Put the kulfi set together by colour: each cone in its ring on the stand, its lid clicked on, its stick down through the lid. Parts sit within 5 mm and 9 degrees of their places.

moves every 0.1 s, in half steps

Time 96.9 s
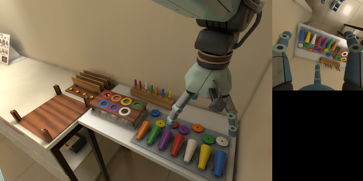C537 R535574321500600501425499566142t500418647i571541647m429541647e477490261

hold
B500501500
B502505500
B503510500
B505515500
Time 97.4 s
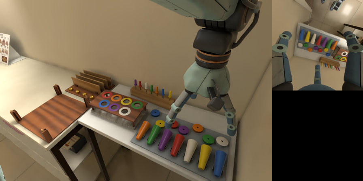C537 R534574323500600501425499566142t500418647i571541647m429541647e476490263

B506519500
B507523501
B508527501
B510529500
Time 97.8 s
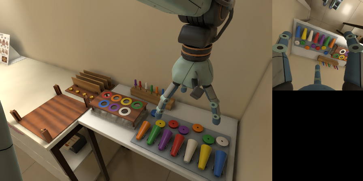C537 R528574332500600501424499565142t500418647i571541647m429541647e470490271

B511532500
B511535500
B511536501
B512536501
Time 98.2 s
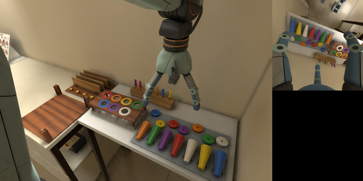C537 R521574344500600501424499565142t500418647i571541647m429541647e462490285

B512537500
B512536500
B511535501
B510533501
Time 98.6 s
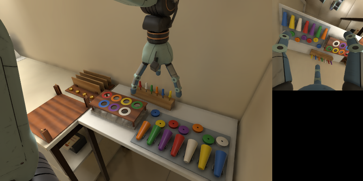C537 R511574360500600501424500565142t500418647i571541647m429541647e454490299

B510531500
B509528500
B508525500
B506521500
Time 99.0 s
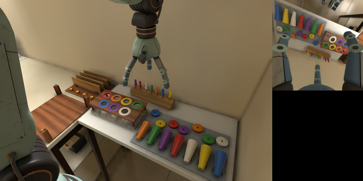C537 R504574372500600500424500565142t500418647i571541647m429541647e446490310

B505516500
B504512501
B503507500
hold
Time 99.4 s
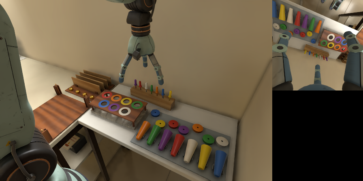C537 R501574377500600500424500565142t500418647i571541647m429541647e443490316

hold
hold
hold
hold
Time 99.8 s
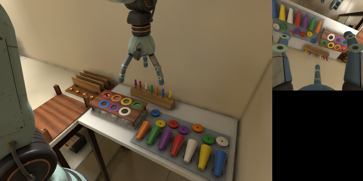C537 R501574376500600501424499565142t500418647i571541647m429541647e443490315

R516512497498510498500t500507500i494497500m506497500
R531526490496520496500t500512500i490494500m510494500
R531532490494528496500t500511500i490494500m510494500
R525532494492532493500t500509499i491495499m509495499
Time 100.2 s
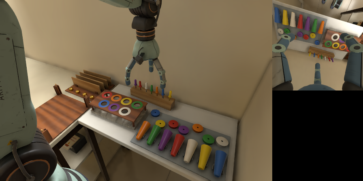C537 R505578375501600499431502573130t500427647i563536647m437536647e446491318

R522530496490536493500t500506500i491495500m509495500
R518528495490536493500t500505500i490495500m510495500
R518528495492536493500t500505500i490494500m510494500
R518528495492536493500t500507500i490494500m510494500
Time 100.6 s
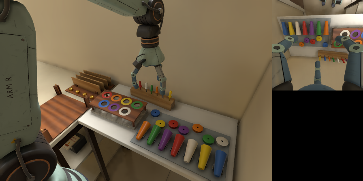C537 R510585374505599490457511589105t500436647i551529647m449529647e450493322

R520528495493534491500t500508500i490494500m510494500
R518530495493534491500t500508500i490494500m510494500
R518528495492536493500t500508500i490494500m510494500
R518528497492536493500t500508500i490494500m510494500
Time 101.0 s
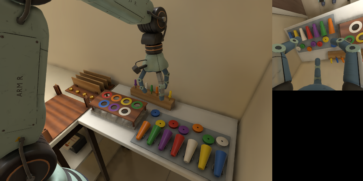C537 R515591372506598483483518597080t500446647i539523647m461522647e455495327

R518528497492536493500t500509500i489494500m511494500
R518530495492536493500t500511500i491495500m509495500
R518530495490536493500t500512500i495497500m505497500
R518530495490536493500t500512500i497498500m503498500
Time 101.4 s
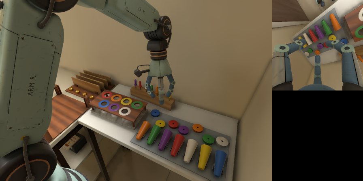C537 R519598371505597475512525596056t500458647i528517647m472516647e461499333

R518530495492534493500t500502499i498499499m502499499
R520528495493536491500t500506498i490494497m510494497
R520528495493536491500t500505500i499500500m501500500
R518530495492534493500t500508499i492495498m508496498
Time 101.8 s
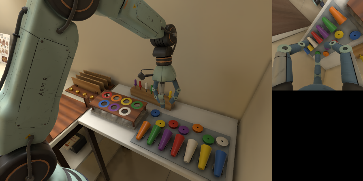C537 R523604370502595468538529588042t500466646i523513645m477513645e467504338

R518530495492536493500t500515496i485491493m515491493
R518530495492536493500t500500501i504502501m496502501
R518530495492536493500t500497502
R518530495492536493500
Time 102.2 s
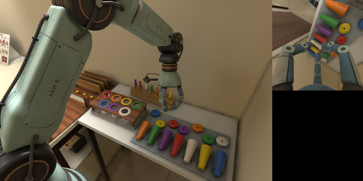C537 R527611369497593462562531572036t500472646i521512645m479512645e473510342

R518530495492536493500
R518530495492536493500
R518530495492534493500
R519530493490534493500
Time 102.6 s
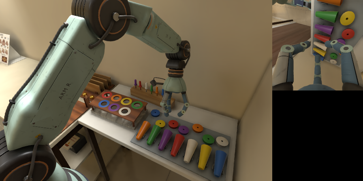C537 R531617368490590458581532550046t500469647i527515647m473515647e480517346

R520530495490536493500
R520530495493536491500
R518528495493536491500
R519528493492536493500
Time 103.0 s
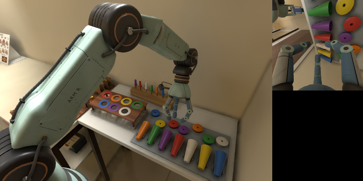C537 R535624367483588456593529523046t500469647i527515647m473516647e487525348

R521532493492534493500
R521536493492534493500
R523540494494528496500
R523540494496518496500
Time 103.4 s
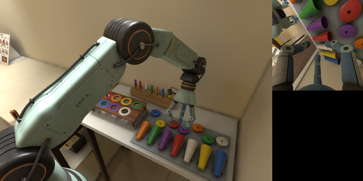C537 R540631365476587456596526498046t500469647i527515647m473516647e494534349

R514526495498510498500
hold
hold
hold
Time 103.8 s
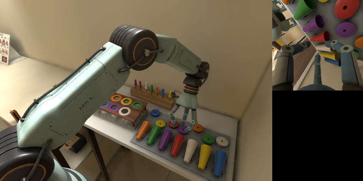C537 R541634365474586457596525493046t500469647i527515647m473516647e496538349

R504530504500500498500t500506500i496498500m504497500
R506558506
R502562500502500500500t500506500i496497500m504497500
R497552490t500506500i496497500m505498500
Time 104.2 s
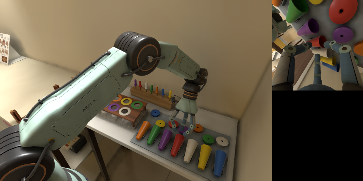C537 R542644366475587457597525493037t500475647i523514647m477513647e498543351

R488532477t500505500i496497500m505498500
R484516473t500506500i495498500m505498500
R487506483t500506500i495498500m505497500
Rt500506500i495498500m504497500
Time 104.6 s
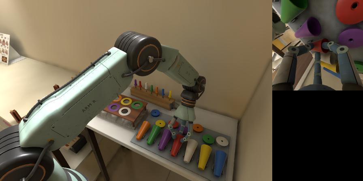C537 R540649361475587458597525494024t500482647i519511647m482511647e498542350

R500500500t500506500i495497500m505497500
Rt500506500i495497500m505497500
Rt500506500i495497500m500500499
Rt500500499i495497499m500500499
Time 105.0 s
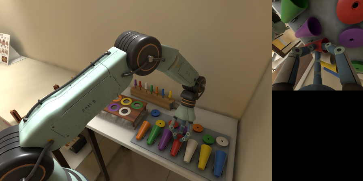C537 R540649361475587458597525494014t500488648i513508647m485509648e498542349

Ri495497500
Rt500505498i496497498m506497498
Rt500510496i493495495m511494495
Rt500513495i490494493m514492494
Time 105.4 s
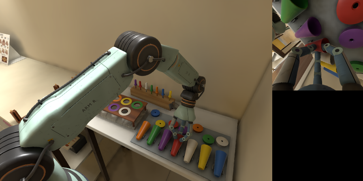C537 R540649361475587457597525494011t500489647i511506647m485509647e498542350

R500494500i489493492m515491492
R496470494t500511495i488491492m514491493
R491442487i487490491m511493494
R485422485i486491491
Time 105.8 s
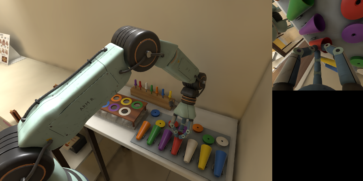C537 R539642359475587457597525494003t500494645i510506646m491505644e496536348

R477416490502500498500t500507496m507497496
R455424515506494498500t500505497i493494496
R431438543512488499500t500504498i495495497m504499498
R419452560518482499500
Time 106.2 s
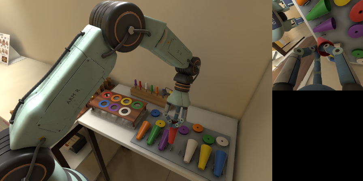C537 R529626363478590461597523500001t500493645i508506645m492504644e485521345

R417462566522480498500i494494496
R417470568522478498500t500506497i493494496m506498497
R415474570524478498500t500507496i491493494m507497496
R417478570524478498500t500508496
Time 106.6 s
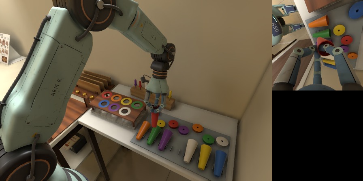C537 R510619378486596474596519520001t500493645i508505645m492503644e470509344

R417482572524478498500
R417484572524478500500m507497496
R417486570524478500500
R417488572524478498500
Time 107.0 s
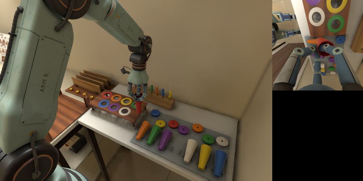C537 R494616392491599487592513536000t500494645i508505645m492503644e459503342

R417492572524478498500
R417494572524478498500
R417496572524478498500
R417500572524478498500
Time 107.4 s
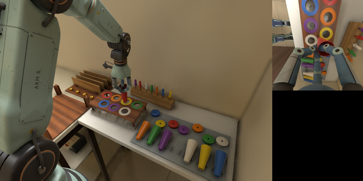C537 R473614410495600506584501555000t500494645i508505645m492503644e451500342

R419504572524478498500
R417508572522478498500
R419512570520482499500
R431512561514488501500
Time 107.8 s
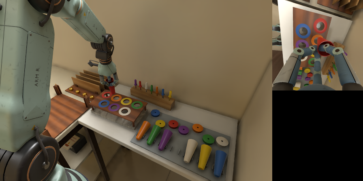C537 R455615426495598521574490567000t500494645i508505645m492503644e446501346

R447512546508494501500
R472508526
R491504507t500504497i495494497m503499498
hold
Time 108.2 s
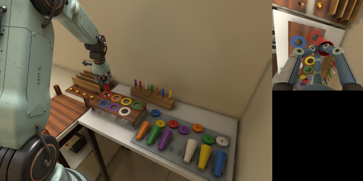C537 R448617433494597524572488568000t500493645i508505645m492504644e443503350

hold
Ri495495497
hold
R500510498498500504500
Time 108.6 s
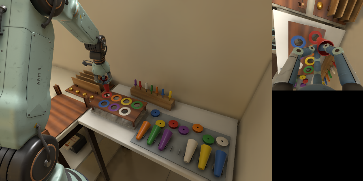C537 R448617433494597524572488568001t500493645i509505645m492503643e443503350

R500526494491500513500
R500550494489500515500
R500576496
R500576498
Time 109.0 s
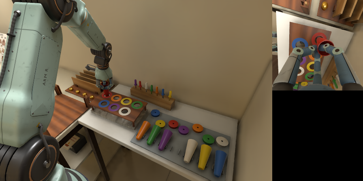C537 R448628432486597518573497569001t500493645i509505645m492503643e446509357

R498558498
R500534500t500507497i493494495m506498497
Rt500505498i495495497m504499499
hold
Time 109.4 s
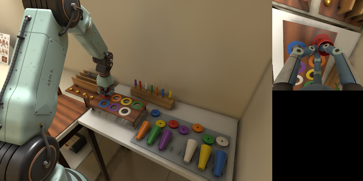C537 R448636431486597519573497569001t500493645i508505645m492503643e447512361

Rt500506497i494494496m505498497
Rt500505497i494495496m504499497
Rt500503499i497497498m502499499
Rt500499500i500500501m500500501
Rt500498500i502501500m498501500
R500502500t500496500i503502500m497502500
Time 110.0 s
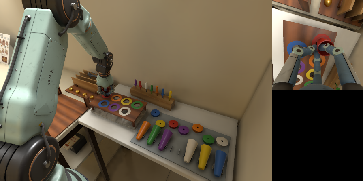C537 R448636431486597519573497569003t500492646i509506645m492504644e447512361

Rm499501500
Ri502501500
Rt500496501i501500501m499501502
Rt500496501i501501501m497502502
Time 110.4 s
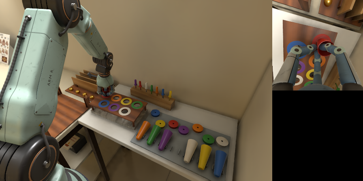C537 R448636431486597519573497569009t500488646i512507645m490505645e447513361

Ri501501501m497503502
Rt500498500i501501501
hold
Rm499501500
hold
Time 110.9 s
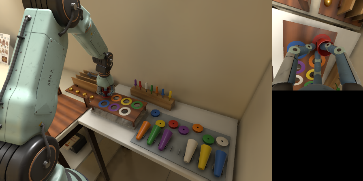C537 R448636431486597519573497569015t500484646i513508647m487508646e447512361

R500492500t500488500i511506500m489506500
R500476500t500485500i514508500m486508500
R504456496t500487500i512507500
R513438491498500500500
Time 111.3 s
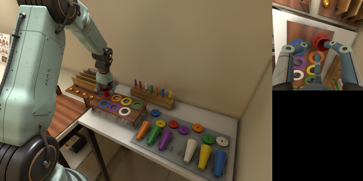C537 R448629431486597519573497569043t500470647i525515647m475515646e447510358

R534438478496502500500
R565454461492508497500
R584474446488512497500
R591486440484514497500
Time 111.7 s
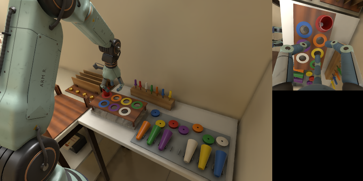C537 R463620421489598513577500564046t500469647i527516647m473516646e450504350

R593494439482516497500
R595500441480518497500
R592504443480518497500
R593506441480518497500
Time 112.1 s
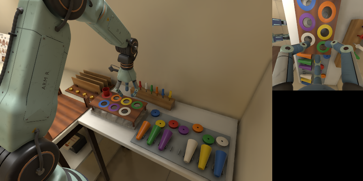C537 R483620408491600501585507553046t500469647i527516647m473516646e456505347

R593508439480518495500
R593510441480518495500
R593512441480518495500
R592512443482518495500
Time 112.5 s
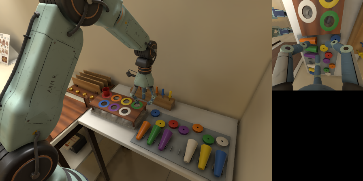C537 R501622396493599489591511541046t500469647i527516647m473516646e465508347

R592514443482518495500
R591514440480518497500
R591514440480518497500
R590516442482518495500
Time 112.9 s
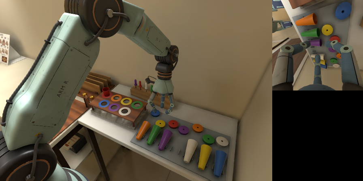C537 R524625381493597475596513524046t500469647i527516647m473516646e476515347

R590518442482516495500
R590516442480516495500
R592518443480518495500
R592518443482518497500
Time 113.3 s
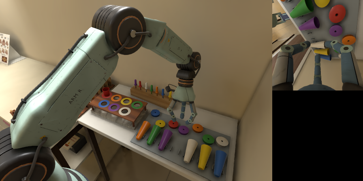C537 R544629368491592463599513509046t500469647i527516647m473516646e488525347

R591518440482516497500
R591520440482516495500
R590520442482516495500
R590520442484514495500
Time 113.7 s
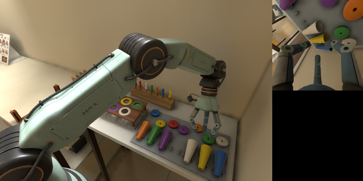C537 R565633354488587453599511495046t500469647i527516647m473516646e501542345

R582518448488510497500
R567516455
R544510471498502498500
R519504487498500498500
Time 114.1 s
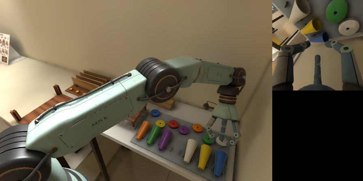C537 R577635346486586450599510490046t500469647i527516647m473516646e510558341

hold
hold
hold
R506530498t500505500i495497500m504498500
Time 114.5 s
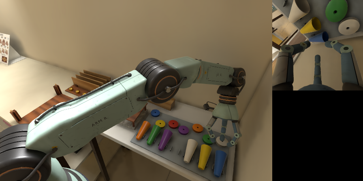C537 R577636346487585450599509491046t500469647i527516647m473516646e510559341

R510556497
R507562490t500505500
R501550482t500505500i495497500m504498500
R492530473t500505500i495497500m504498500
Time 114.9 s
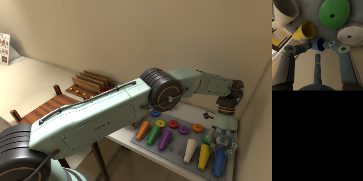C537 R578648343487585449599510490034t500476647i521512647m477513646e512567341

R486514471t500505500m504498500
R489504483t500505500i495497500m504498500
Rt500505500i495497500m504498500
R500500500t500505500i495497500m504498500
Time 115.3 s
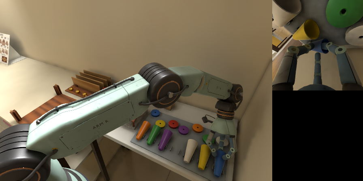C537 R576649340487585449599510491022t500482647i515509647m482511646e512562339

Rt500505500i495497500m504497500
Rt500505500i495497500m504497500
Rt500505500i495497500m504497500
Rt500500499i495497500m499500500
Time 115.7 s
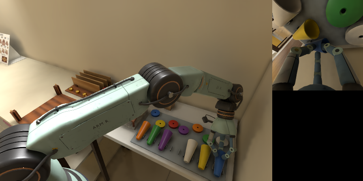C537 R577649340487585449599510490013t500487647i511507648m485509647e512562339

Rt500502499i496498498m503498499
Rt500507497i492495495m509495496
Rt500509496i491494493m511494494
R498496500
